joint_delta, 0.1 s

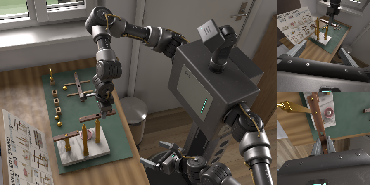R joints 116 24 -111 113 -72 18 6, 482 -174 265, 0 0 -100, -15 -99 0, 19. L joints 88 67 -79 144 -34 -4 -89, 416 141 357, 33 -83 -46, -94 -30 -13, 110. Torso joints 798. Base. Camera 886 645 1503, -38 -53 -76, -87 49 9

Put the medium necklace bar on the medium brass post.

R501497489501512496502481 L500501500500501501499500 B500500500
